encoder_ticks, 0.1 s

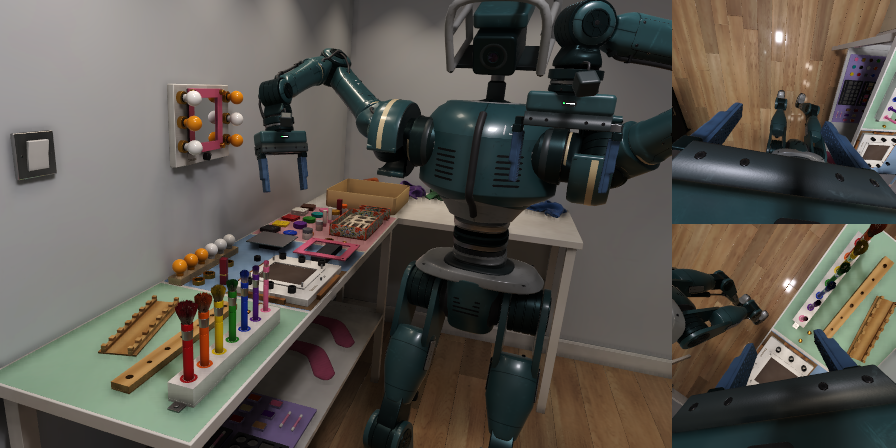R joints 43 134 -45 132 132 -65 -56, 244 -391 325, 15 25 -96, 85 -52 -1, 80. L joints 133 43 -102 107 -56 98 -117, 379 173 438, 0 0 -100, 0 -100 0, 110. Torso joints 459. Base. Camera 1166 226 556, -85 -45 -27, -48 88 5
2542,3567,1532,3552,3550,1305,1410,80,3558,2541,882,3264,1414,3163,713,110,459,0,0,2048

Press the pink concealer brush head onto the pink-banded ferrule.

done
